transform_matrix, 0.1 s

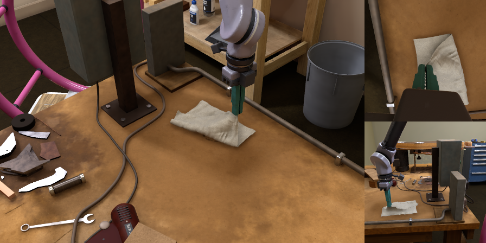R 643 -597 806, 0 -1 -100, -75 -66 0, 2. Camera 635 -1479 1514, -12 75 -65, 99 12 -4
matrix: 0.657 -0.754 -0.001 0.643 -0.754 -0.657 -0.006 -0.597 0.004 0.004 -1.000 0.806; gripper: 0.002

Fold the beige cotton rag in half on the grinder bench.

matrix: 0.531 -0.847 0.000 0.657 -0.847 -0.531 -0.001 -0.600 0.001 0.001 -1.000 0.800; gripper: 0.005
